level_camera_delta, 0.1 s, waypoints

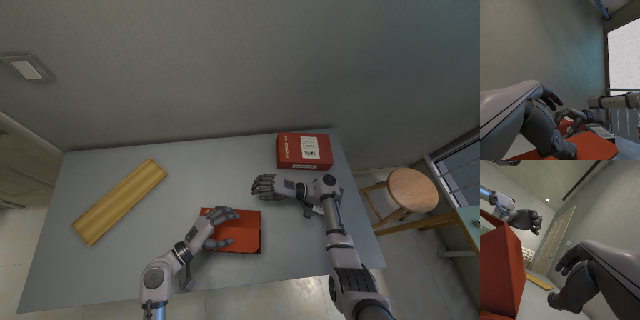R 69 759 240, -82 57 -2, -56 -80 23, 40, tips 15 20 124, 23 74 125, 5 74 125, -13 75 122, -34 78 110. L -25 662 104, 82 52 22, -17 59 -79, 70, tips 15 -4 124, 24 -89 125, 5 -89 125, -15 -89 122, -36 -87 110. Base. Head 0 63. Camera 905, 0 89 45, 100 0 0

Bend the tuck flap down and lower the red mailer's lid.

R408512494501500499501t500500500i500500500m500501500r500500500l501498500 L500500500501500500502t499501500i500500500m500500500r500499500l499498499 B500500500 E503500
